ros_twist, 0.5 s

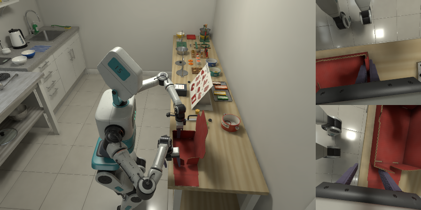R 393 -168 22, 21 10 -97, 98 -7 20, 80. L 451 95 26, 0 0 -100, 4 100 0, 9. Base. Camera 302 -1015 1166, -1 80 -61, 100 0 0

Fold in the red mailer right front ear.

right_twist: {linear: {x: 0.015, y: 0.120, z: 0.041}, angular: {x: -0.19, y: 0.37, z: 0.02}}
right_gripper: {position: 0.040}
left_twist: {linear: {x: 0.000, y: 0.000, z: 0.000}, angular: {x: 0.00, y: 0.00, z: 0.00}}
left_gripper: {position: 0.000}
cmd_vel: {linear: {x: 0.000, y: 0.000}, angular: {z: 0.000}}
